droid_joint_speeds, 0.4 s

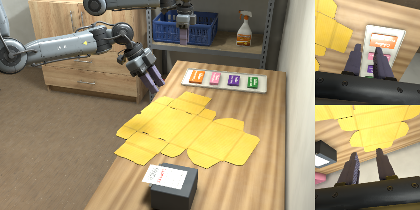R joints 14 16 -57 97 27 -72 45, 478 -45 215, 54 -1 -84, 18 98 11, 35. L joints 9 4 14 90 9 -101 -23, 471 374 217, 0 0 -100, 0 100 0, 27. Torso joints 697. Base. Camera 806 -1051 784, -26 81 -52, 95 30 -2

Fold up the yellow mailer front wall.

[-0.38, 0.01, 0.13, -0.05, 0.04, 1.04, 0.54, 1.00, 0.00, 0.00, 0.00, 0.00, 0.00, 0.00, 0.00, 0.99, 0.000, 0.000, 0.000, 0.000]
